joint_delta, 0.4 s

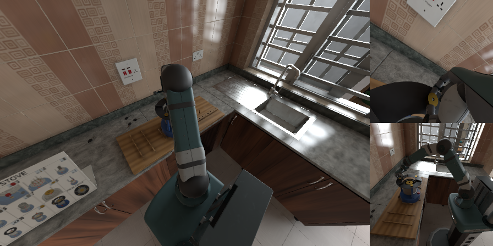R joints 33 34 92 19 -3, 595 -338 252, -6 0 -100, 86 -51 -5, 8, tips 12 30 106, 19 62 107, 7 44 64. Torso joints 784. Base. Head -48 50. Camera -8 115 852, 44 -48 -76, -74 -68 0

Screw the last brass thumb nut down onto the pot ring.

R508494518484654492t508519490i503481488m500500499 B500500500
